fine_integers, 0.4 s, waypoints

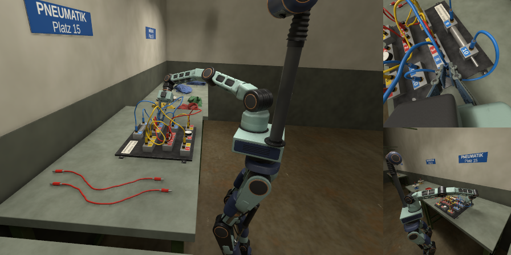R 647 -100 965, -7 63 -77, 99 11 -1, 11. Base. Camera -55 1057 1445, 35 -86 -38, -92 -39 4
64667,-10023,96548,-17078,-19059,-6063,1063,0,0,0

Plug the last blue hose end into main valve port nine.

64768,-9971,96952,-17156,-19097,-6011,2784,-12,24,-1
